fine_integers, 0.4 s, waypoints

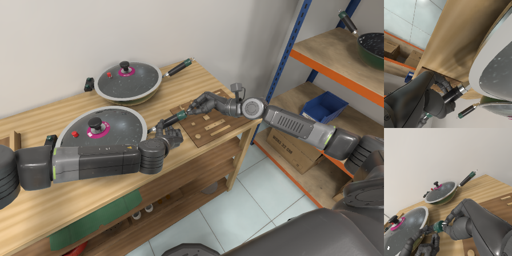R 512 -207 154, 15 88 -45, 99 -16 1, 0, tips 15 41 124, 17 52 125, 7 44 72, -10 40 65, -21 39 58. L 520 -111 107, 97 -25 -2, 13 44 89, 24, tips 15 -27 124, 24 -66 126, 7 -66 125, -10 -43 55, -22 -42 51. Base. Head -22 50. Camera 64 -32 634, 60 -24 -77, -38 -93 0
51151,-20708,15387,-16891,-14465,-10482,0,1513,4144,12352,1691,5160,12483,651,4375,7216,-1009,3992,6451,-2132,3941,5822,52006,-11072,10713,10146,12794,6507,2380,1504,-2730,12399,2382,-6644,12557,660,-6576,12523,-1002,-4313,5548,-2187,-4193,5092,0,0,0,-3848,8712

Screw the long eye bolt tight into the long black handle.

51062,-20696,15341,-18728,-10417,-8281,0,1520,4391,12272,1735,5016,12460,651,4375,6820,-1007,4087,6162,-2139,4043,5546,51994,-11060,10684,10139,12798,6500,913,1651,-4218,12002,2336,-6049,12398,611,-5446,12040,-1034,-4258,5560,-2147,-4191,5091,-5,9,-4,-3849,8709
